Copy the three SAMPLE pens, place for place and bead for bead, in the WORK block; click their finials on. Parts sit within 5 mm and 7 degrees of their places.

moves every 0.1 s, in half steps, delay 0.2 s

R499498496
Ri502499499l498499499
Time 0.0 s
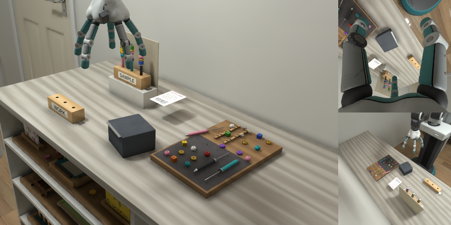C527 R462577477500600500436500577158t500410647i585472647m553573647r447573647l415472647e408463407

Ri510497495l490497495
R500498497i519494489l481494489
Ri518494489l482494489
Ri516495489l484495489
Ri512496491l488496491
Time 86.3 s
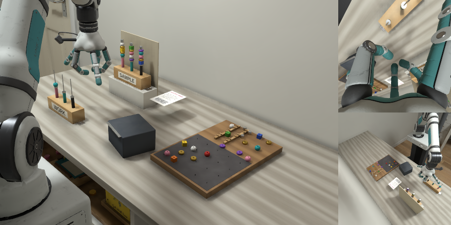C527 R446616537500600500578500563022t500481632i612464630m511515632r489515633l387463629e434521441

R614514453499508498500
R614514453499506498500
R614514453499506498500
R615518451499508498500
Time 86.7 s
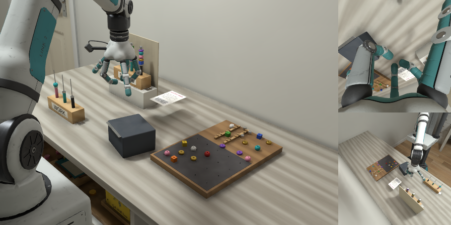C527 R468619528499600500581500559022t500481632i612464630m511515632r489515633l387463629e443518436

R614520453502508499500
R614520453502508499500
R614518453499506498500
R614520453499506498500
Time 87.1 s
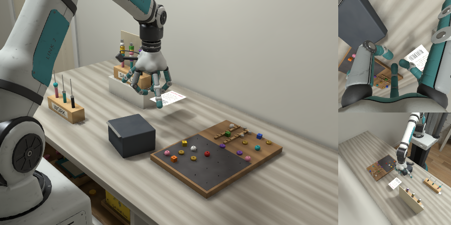C527 R494624517499600500584500554022t500481632i612464630m511515632r489515633l387463629e453519433

R614522453500508500500
R614522453502508499500
R611524452500506497500
R612524454500506497500
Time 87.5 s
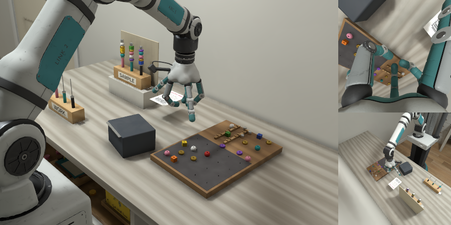C527 R522630506499600500587500549022t500481632i612464630m511515632r489515633l387463629e465524432

R612526454500508500500
R612530454500508500500
R606530456500506497500
R596528458500506497500
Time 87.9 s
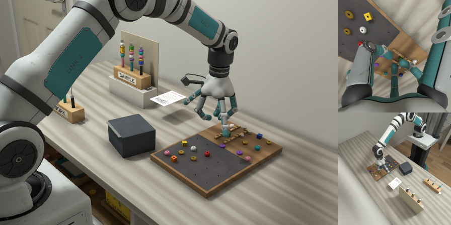C527 R544636497499600500589501545022t500481632i612464630m511515632r489515633l387463629e478532431

R577524467
R554518476500504500500
R529510486
hold
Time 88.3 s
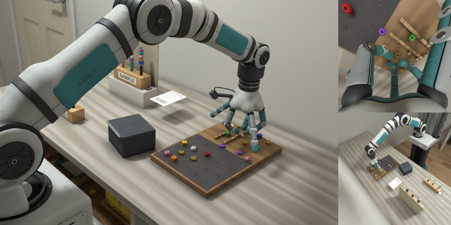C527 R561641490499600500591501541022t500481632i612464630m511515632r489515633l387463629e488542430

R500498497
hold
hold
R500510507
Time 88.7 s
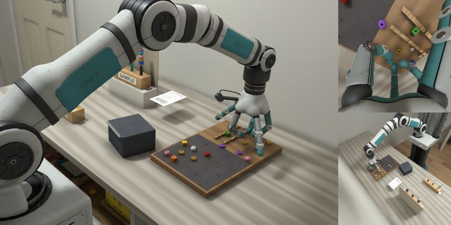C527 R563642489500600500591500541022t500481632i612464630m511515632r489515633l387463629e489543429

R501524514
R499532513
R500528507
R498524501
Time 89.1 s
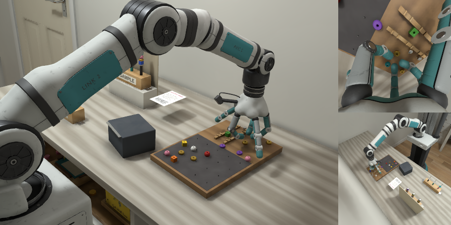C527 R563647492500600500591501541022t500481632i612464630m511515632r489515633l387463629e490547431

R499518498
R499510498
hold
R500498497
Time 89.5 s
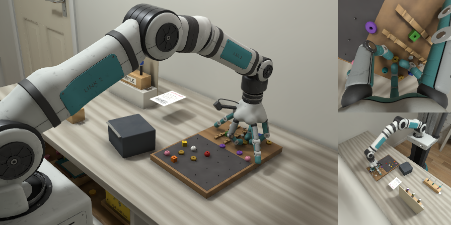C527 R563651492500600500591500541022t500481632i612464630m511515632r489515633l387463629e490549432

hold
Rt500501501m499499501r502498500
Rt500504501m497497501r503496500
Rm497496500
Rt500501499m500499499r501499499
Rt500503498i499500501m498497498r502497498l502501502
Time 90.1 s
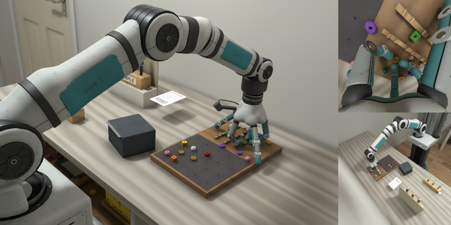C527 R563651492500600500591500541017t500484633i612464630m510514633r490513633l387463629e490549432

Rt500504498i495501504m498497498r503497498l505502505
R499496498t500504498i494502505r503497498l506502505
R499480498i494502505l506502505
R494462499t500504497i494502505m497497497r502497497
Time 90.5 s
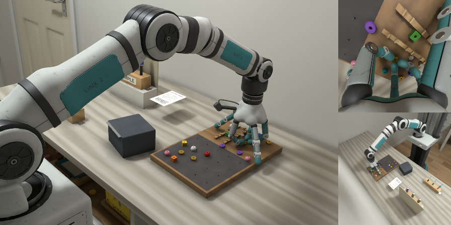C527 R563651492500600500591500541013t500486632i610464632m509512632r492511632l390464632e490549432

R473444507502498499500i494502505m497496497r503496497l506502504
R446434517500496500500t500505497i494502504m496496497r503495497l506502504
R418434527499496498500t500506496i494502504m496495496r503495496l506502504
R400440535500494500500i495502503l507502504
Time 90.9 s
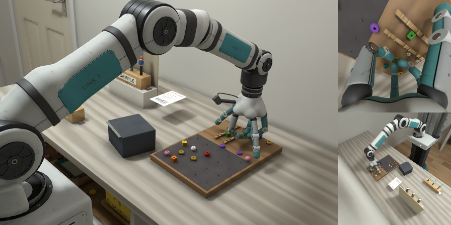C527 R559642494500600501591500542013t500486632i603466637m509512632r492511632l397467637e485541431

R392446538500494500500i493502504l507502504
R389454538498494501500m496496496l507502504
R388460539500492503500i494502503l506502503
R386462540501492502500t500505496i495502502l505502503
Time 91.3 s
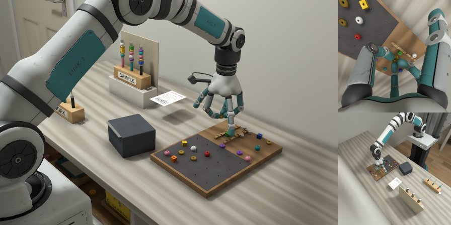C527 R537630502501600500589499546012t500486633i596469642m509512633r492511633l405469642e471528431

R385464539500494500500r503496497
R385466539498494501500i498501501
R386470540500492503500i499500501m496496497
R386472540501492502500l501500500
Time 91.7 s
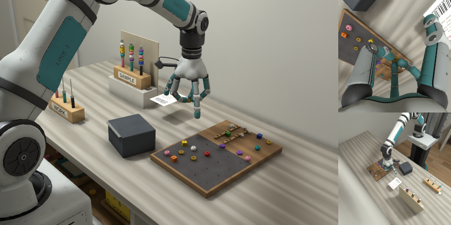C527 R512622511501600500586499551013t500486633i590471644m509512632r492511633l410471645e459520432

R383472540501492502500
R383474540501492502500
R383478540500494500500
R382480541500494500500
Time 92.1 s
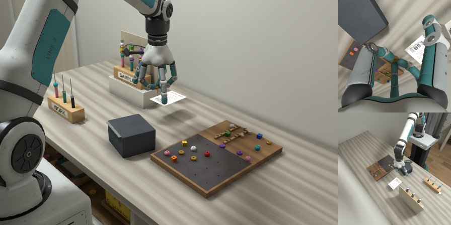C527 R486616521501600500583499556013t500486632i589471645m509512633r492511633l411471645e448517433

R382484541501492502500r502496497
R383486540500492503500
R383488540501492502500
R382490541501492502500
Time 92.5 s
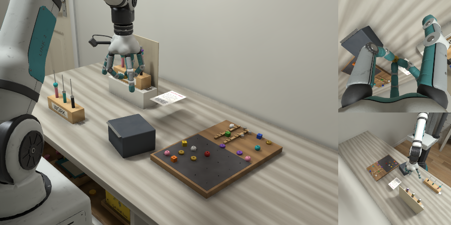C527 R460613531501600500580499560013t500486632i589471645m509512633r492511633l411471645e438518437

R382494541501492502500
R382498541500494500500
R382504541500492500500
R385508539501492502500
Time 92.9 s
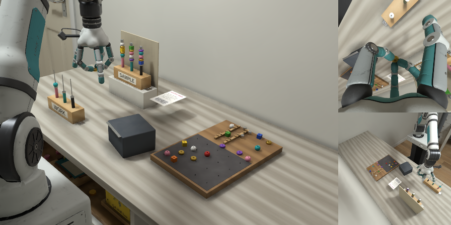C527 R433611541501600500576499565012t500486632i589471645m509512633r492511633l411471645e429523443

R392512535501494502500
R406516531501494502500
R430516523
R456510514501498502500
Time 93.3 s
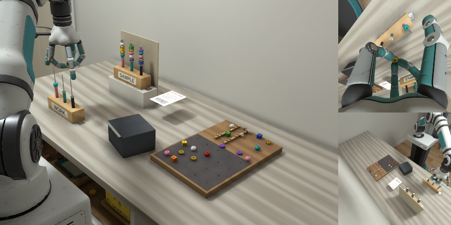C527 R408614550501600500573500569012t500486632i589471645m509512633r492511633l411471645e419533451

R479504505
hold
hold
hold
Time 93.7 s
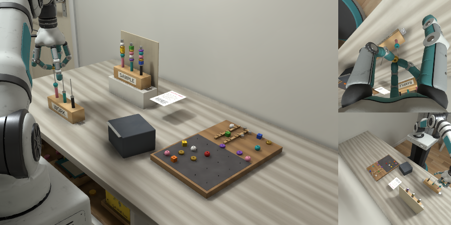C527 R400616553500600500572500570012t500486632i589471645m509512633r492511633l411471645e416537454

hold
R500500500
R498502504
R499504506
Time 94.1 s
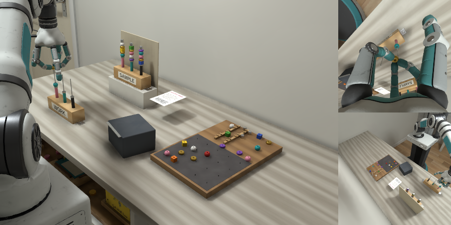C527 R400617554500600500572500570012t500486632i589471645m509512633r492511633l411471645e416537454

R501506504
R501506502
R500508500
R499510498
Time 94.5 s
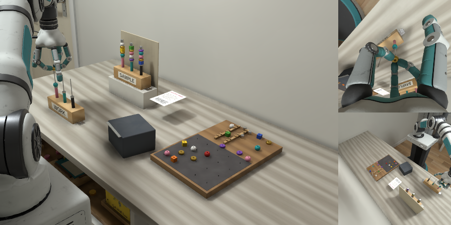C527 R400618555500600500572500570012t500486632i589471645m509512633r492511633l411471645e416539455

R500506497
hold
R500498497
hold
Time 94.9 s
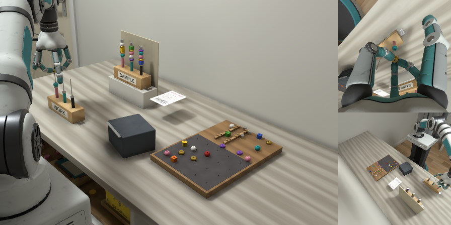C527 R400620555500600500572500570012t500486632i589471645m509512633r492511633l411471645e416540456

hold
R499514496
R501532494
R501540494
R501536494
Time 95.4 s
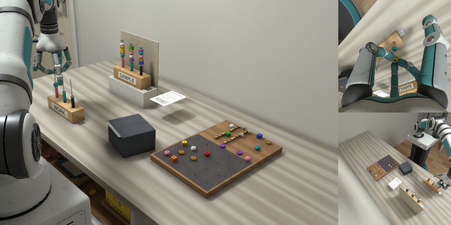C527 R400625555500600500572500570012t500486632i589471645m509512633r492511633l411471645e416541456

R502528496
R502518496t500504498m496496496
R500508497
hold
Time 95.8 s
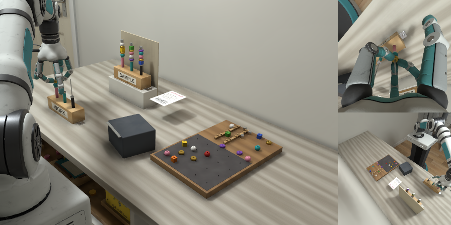C527 R400631555500600500572500570012t500486632i589471645m508512633r492511633l411471645e416542457

R499502496
hold
hold
R500498497
hold
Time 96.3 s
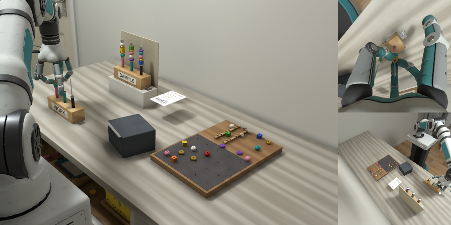C527 R400631555500600500572500570012t500486632i589471645m508512633r492511633l411471645e416542457

hold
hold
R500498497
hold
hold
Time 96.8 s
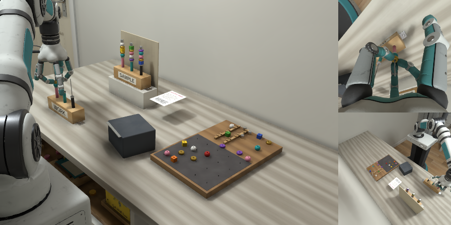C527 R400630555500600500572500570012t500486633i589471645m508512633r492511633l411471645e416542457

hold
Rt500504497
Rt500502499m498498498r501498499
R499500496t500499500m500501500r500500501
R499502496r500501500
Rm501501500r499501500
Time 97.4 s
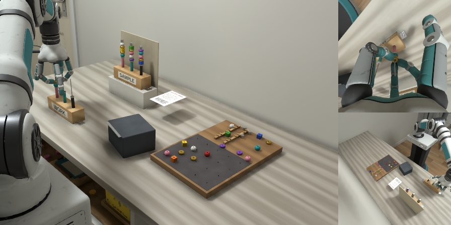C527 R400630555500600500572500570012t500486633i589471645m508512633r492511633l411471645e416542457

Rt500498500m501501500r499502500
Rt500498500m502502500r498502500
Rt500496500m503504500r497504500
Rm502503500r498503500
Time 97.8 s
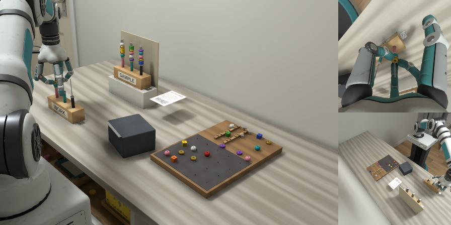C527 R400631555500600500572500570016t500484633i589471645m509513632r491512633l411471645e416542457

Rt500498500i511496494l489496494
Ri515495491l487496492
Ri515495491l483495490
Ri512496491l486495490
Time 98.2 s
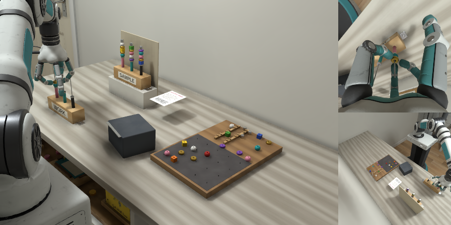C527 R400631555500600500572500570023t500481633i597468641m511516632r489515633l404469641e416542457

Ri510497492l489496492
Ri505499496
hold
R500486497i503499497l496499496
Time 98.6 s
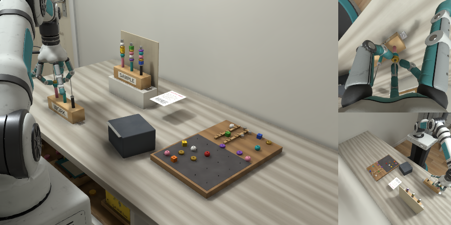C527 R400631555500600500572500570023t500481633i608464633m511516632r489515633l391464633e416542457

R500466497l497499497
R498438497
R498414497l497499497
R524422482500484500500
